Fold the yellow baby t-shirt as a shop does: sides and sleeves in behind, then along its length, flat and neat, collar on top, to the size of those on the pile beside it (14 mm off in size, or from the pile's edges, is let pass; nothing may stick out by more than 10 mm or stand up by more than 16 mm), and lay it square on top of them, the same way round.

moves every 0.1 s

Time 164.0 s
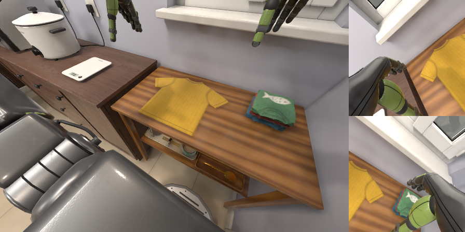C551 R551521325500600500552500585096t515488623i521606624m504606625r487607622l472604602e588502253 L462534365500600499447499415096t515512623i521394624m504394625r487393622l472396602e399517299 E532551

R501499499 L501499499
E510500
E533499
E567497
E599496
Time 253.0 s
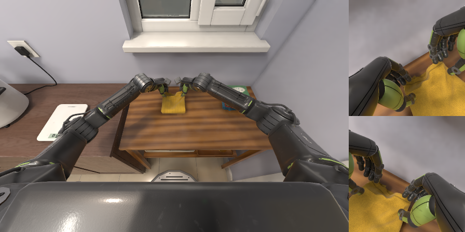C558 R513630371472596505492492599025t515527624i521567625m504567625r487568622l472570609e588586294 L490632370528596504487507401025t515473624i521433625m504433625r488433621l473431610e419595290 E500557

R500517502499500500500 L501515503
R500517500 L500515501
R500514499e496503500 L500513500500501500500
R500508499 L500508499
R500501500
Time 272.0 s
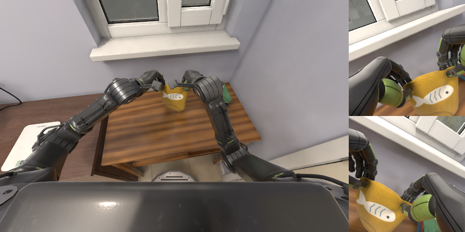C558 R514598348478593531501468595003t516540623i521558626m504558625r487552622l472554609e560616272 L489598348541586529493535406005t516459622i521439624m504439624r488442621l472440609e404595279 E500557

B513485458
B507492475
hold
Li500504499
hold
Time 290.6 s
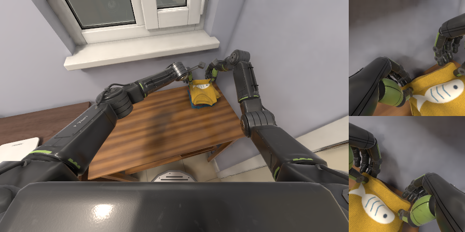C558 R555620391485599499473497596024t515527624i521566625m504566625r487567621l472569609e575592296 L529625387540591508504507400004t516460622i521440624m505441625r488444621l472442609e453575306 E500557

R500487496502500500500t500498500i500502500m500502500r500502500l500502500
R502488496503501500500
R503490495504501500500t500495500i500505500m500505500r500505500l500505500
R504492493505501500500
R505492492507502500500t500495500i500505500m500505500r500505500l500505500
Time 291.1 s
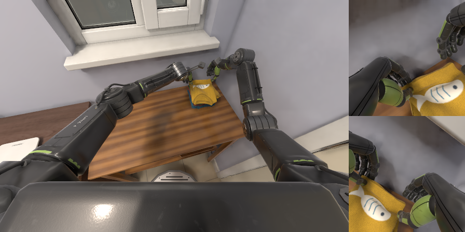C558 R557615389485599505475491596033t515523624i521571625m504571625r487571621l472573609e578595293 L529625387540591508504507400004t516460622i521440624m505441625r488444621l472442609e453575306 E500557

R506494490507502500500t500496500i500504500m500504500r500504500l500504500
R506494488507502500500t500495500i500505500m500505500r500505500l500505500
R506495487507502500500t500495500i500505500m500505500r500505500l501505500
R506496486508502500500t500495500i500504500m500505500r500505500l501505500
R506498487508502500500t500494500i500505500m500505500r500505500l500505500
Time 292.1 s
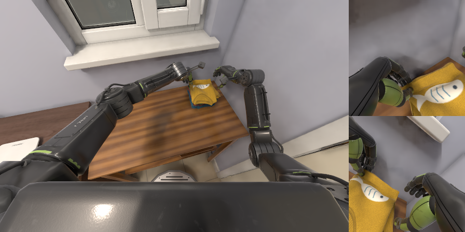C558 R563614378486593533482465592063t515508624i521585625m504586625r487586622l473588609e584610273 L529625387540591508504507400004t516460622i521440624m505441625r488444621l472442609e453575306 E500557

R503505489506501500500m500503500r500504500
R502505490505501500500t500496500i500504500m500504500r500504500
R502506491504501500500l500502499
R501505492504501500500
R500502495l500501500
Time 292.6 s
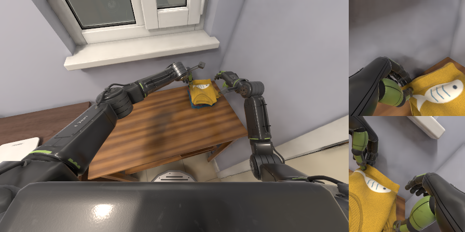C558 R565617373487590542484457589073t515503624i521591626m504591625r487591622l472592608e585615264 L529625387540591508504507400004t516460622i521440624m505441625r488444621l472442609e453575307 E500557

Rl500501500
R499499499
hold
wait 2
R499500502
R498502504
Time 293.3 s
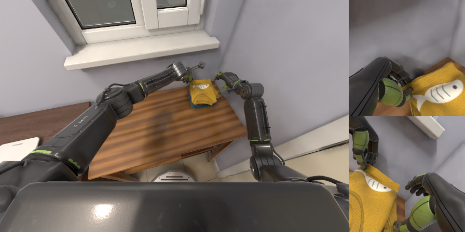C558 R565618373487590542484456589073t515503624i521591626m504591625r487591622l472593608e585615264 L529625387540591508504507400004t516460622i521440624m505441625r488444621l472442609e453575307 E500557

R497503505 L498499499
R498504504
R498505503
R498505502
R498506501
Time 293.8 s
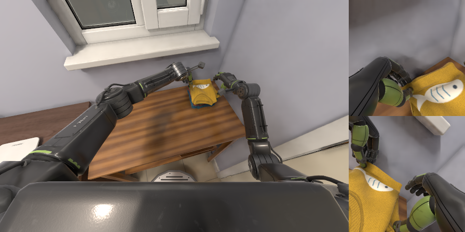C558 R565621376487590542484456589073t515503624i521591626m504591625r487591622l472593608e584615265 L529625387540591508504507400004t516460622i521440624m505441625r488444621l472442609e453575307 E500557

R498507500
R499506500
R498507499
R498507500t502500500
hold
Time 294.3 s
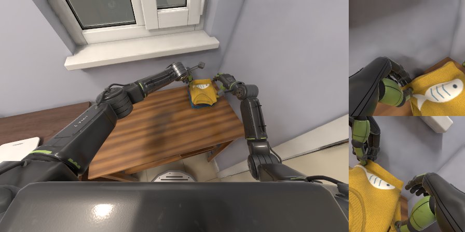C557 R565623377487590542484456589072t513504624i521591626m504591625r487591622l472593608e583615265 L529625387540591508504507400004t516460622i521440624m505441625r488444621l472442609e454575307 E500557

hold
Rt504498501
Rt505498501
R497502498t506498501
R498500498t507498500
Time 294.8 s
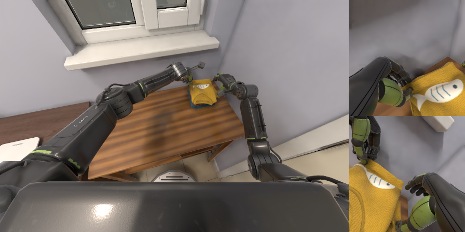C557 R565623377487590542484457589071t512504625i521591626m504591625r487591622l472593608e583615265 L529625387540591508504507400004t516460622i521440624m505441625r488444621l472442609e453575307 E500557

R498499499 L499499499
R497500498t507497500
R496500497
R495500496
R495500496
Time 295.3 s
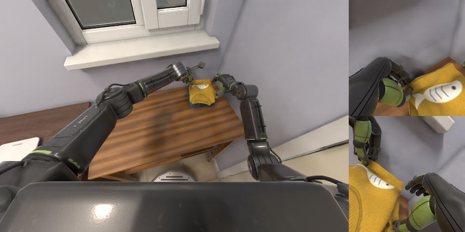C558 R564623376487590542484457589073t517503625i521591626m504591625r487591622l472593608e583615264 L529625387540591508504507400004t516460622i521440624m505441625r488444621l472442609e453575307 E500557

R495499496t501499500
R495499497t501499499
R494500497t500498499
R494500496
R495499496
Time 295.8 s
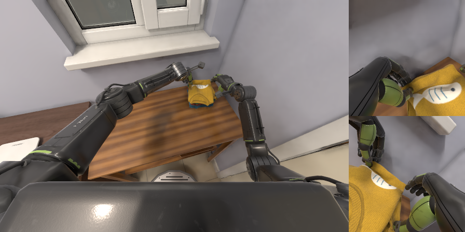C558 R562623374487590542484456589073t516502624i521591626m504591625r487591622l472593608e582616263 L529625387539591508504507400004t516460622i521440624m505441625r488444621l472442609e453575307 E500557

R495499496t501499500
R496499496
R496499497
R496499498
R497499498t501500501
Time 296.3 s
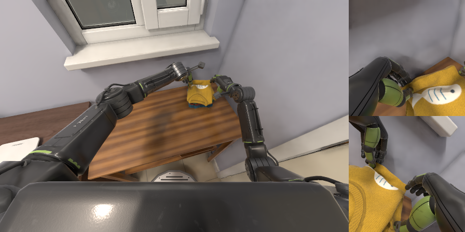C558 R560623373487590542484456589073t515502624i521591626m504591625r487591622l472593608e581617262 L529625387540591508504507400004t516460622i521440624m505441625r488444621l472442609e453575307 E500557

R498499498
hold
hold
hold
R499494499
R499488499
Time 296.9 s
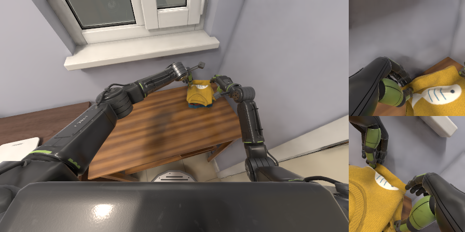C558 R560622373487590542484457589073t515503625i521591626m504591625r487591622l472593608e581617262 L529625387540591508504507400004t516460622i521440624m505441625r488444621l472442609e453575307 E500557

R500486500
R500489499t500502500i500497500m500498500r500498500l500498501
R501493497502501501500i500498500m500499500r500494500l500495501
R503497494503501501500t499502500i500496500m500496500r500495500l500496501
R504499489503501501500t499503500i500497500m500496500
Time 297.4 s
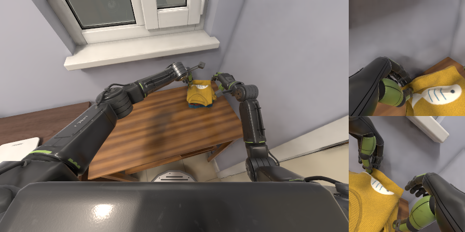C558 R561618372486589544485454588069t516504625i521588625m504589625r487586622l472588609e582617261 L529625387540591508504507400004t516460622i521440624m505441625r488444621l472442609e453575307 E500557

R505499486504502502500i500495500m500495500r500497500l500497500e498507484
R505500485504502502500m500496500
R505500485504502501500t500503500i500495500m500495500r500496500l500496500
R505501486503502501500
R504502488502502501500t500508500i500496500m500496500r500496500l500497500
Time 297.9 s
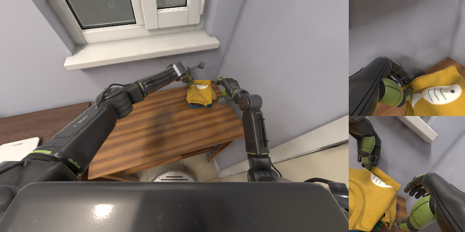C558 R564619365485585550490448585058t515508625i521581625m504581625r487582622l472583609e582620252 L529625387540591508504507400004t516460622i521440624m505441625r488444621l472442609e453575307 E500557

R503504489502501501500t500502500m500499500
R502505489503501501500t500501500i500496500m500496500r500496500l500496500
R502507489502501501500t500503500
R502507490502501501500i500497500m500496500r500497500l500497500
R502506492502501500500t500504500r500498500
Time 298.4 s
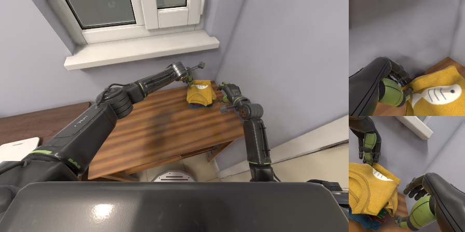C558 R566622360485583554493444583048t515514625i521576626m504576625r487577622l472579609e582622243 L529625387540591508504507400004t516460622i521440624m505441625r488444621l472442609e453575307 E500557

R501506493502501500500t500505500
Rt500504499i500497499m500499499
R499500498t500501500i500499500m500499500
Rt500501500m500500501
Rm500501500
R499499499m500500499r500499500
R499502499m500500499
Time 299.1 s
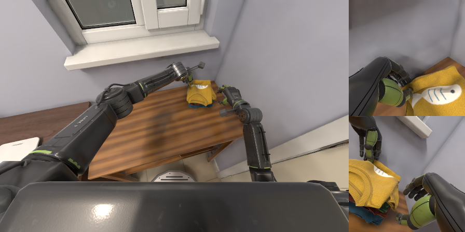C558 R566624358485582556494443582042t515518625i521575625m504575625r487576622l472578609e581623240 L529625387540591508504507400004t516460622i521440624m505441625r488444621l472442609e453575307 E500557

R499505500502499500500m500499500l500499500
R499506500503498500500
R499507501503498499500t500501500i500499500m500501501r500499500l500499500
R499507502503498499500m500499501
R498507503503498499500t500502500m500499500r500499500l500499500
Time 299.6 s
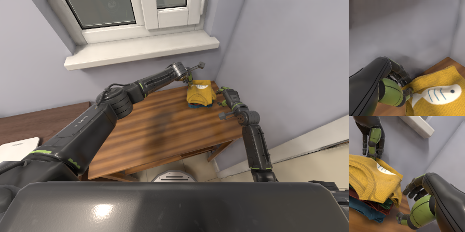C558 R566628359484579559491440579040t515519625i521574625m504575626r487575622l472577609e584622239 L529625387540591508504507400004t516460622i521440624m505441625r488444621l472442609e453575307 E500557

R498506504503498500500i500499500
R498505505503498499500t500502500m500499500r500499500l500499500
R498504505503499499500t500501500m500499500
R498503506t500502500i500499500r500495500l500495500
R497503507501499500500t499500500r500499500l500499500
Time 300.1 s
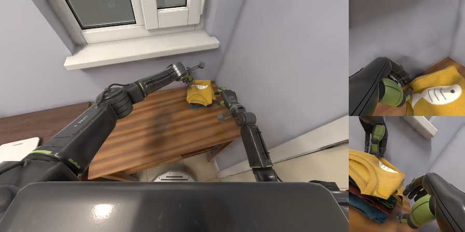C558 R565631362483577562488436576037t516521625i521573625m504573625r487572622l472575609e586621241 L529625387539591508504507400004t516460622i521440624m505441625r488444621l472442609e453575307 E500557

R496501508t499500500i500499500m500499500
R496500508
R496500507
R498499504
hold
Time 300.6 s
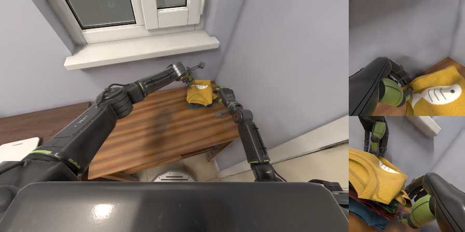C558 R564632367483576562488436575036t515521625i521572625m504572625r487573622l472575609e586620245 L529625387540591508504507400004t516460622i521440624m505441625r488444621l472442609e453575307 E500557

R499499499
hold
Rt500502500i500499500m500499500r500495500l500495500
R499498498t501506499i500497500r500494500l500494500
R499497497t500506500i500495500m500495500r500496500l500496500
R499496497t500505500i500495500m500495500r500497500l500497500
R499496497t500504500i500494500m500495500r500495500l500495500
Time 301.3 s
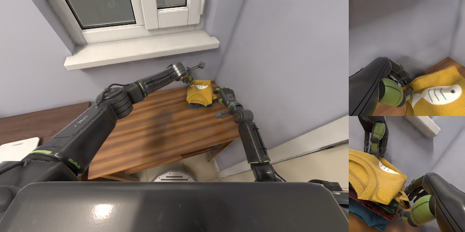C558 R564631366483576562488436575026t515527625i521568626m504568625r487567622l472569609e586621244 L529625387540591508504507400004t516460622i521440624m505441625r488444621l472442609e453575307 E500557

R499496497t500505500i500494500m500495500
R499497497i500494500m500495500r500495500l501494500
R499497496t500504500i500494500m500495500r500495500l501495500
R500496496t500505500i500494500m500495500r500495500l500495500
R500496497t500505500i500493500m500495500r500495500l500495500
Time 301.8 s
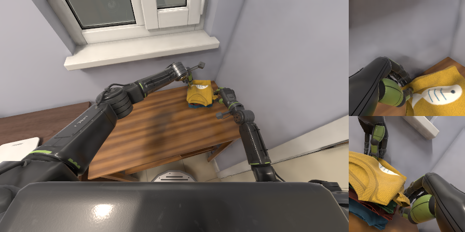C558 R564630365483576562488436576013t515533625i521560626m504561625r487559622l473561609e586621243 L529625387540591508504507400004t516460622i521440624m505441625r488444621l472442609e453575307 E500557

R499496497t500505500i500493500m500495500r500495500l500495500
Rt500505500i500492499m500495500r500494500l500495500
Rt500505500i500492499m500494500r500494500l500494500
Rt500505500i500493498m500494500r500494500l500494500
Rt500506500m500494500r500495500l500495500
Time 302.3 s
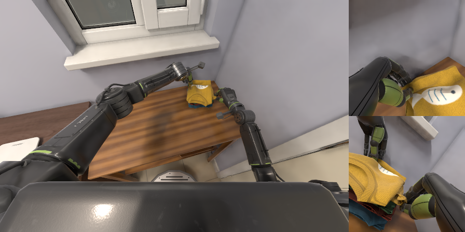C558 R564629364483576562488436575000t515540625i521550625m504551626r487550622l472552610e586621242 L529625387540591508504507400004t516460622i521440624m505441625r488444621l472442609e453575307 E500557

Rt500506499m500495499
Ri500498499m500499499
Rt501509496i499495498m500498498
R499497499t502512496i499494498
R499496499t502512496m500497499
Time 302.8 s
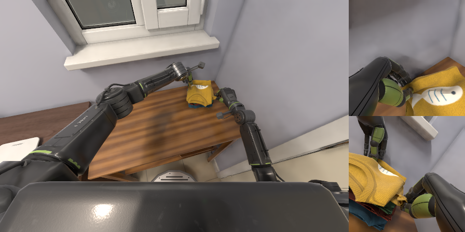C558 R564629364483576562488436576000t513541625i521548625m504549625r487547622l472549609e586621242 L529625387540591508504507400004t516460622i521440624m505441625r488444621l472442609e453575307 E500557

R499495499
R499494499
R499494499
R499495499 L498499499
R498496499 L497499499
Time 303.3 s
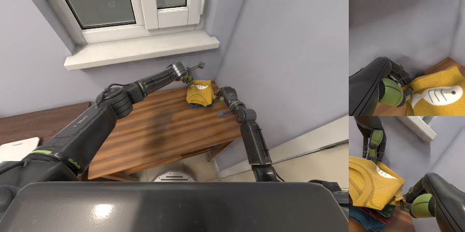C558 R564627364483576562488436575000t513542625i521548625m504549625r487547622l472549609e586621243 L529625387539591508504507400004t516460622i521440624m505441625r488444621l472442609e453575307 E500557

R497496498 L497498499
R495497498 L497498499
R494498497 L496498499
R494498497 L496499499
R495498497 L497499499
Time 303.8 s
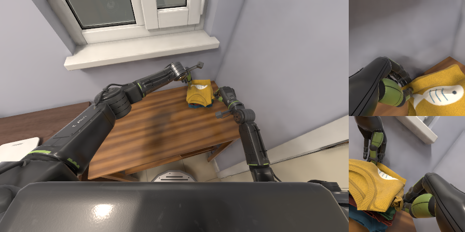C558 R562626363483576562488436575000t513542625i521548625m504549625r487547622l472549609e584622242 L527625387539592508504507400004t516460622i521440624m505441625r488444621l472442609e452576307 E500557

R495498497 L497498499
R495499497 L496498499
R495499497
R495499497 L497499500
R495499497t503510497 L497499500
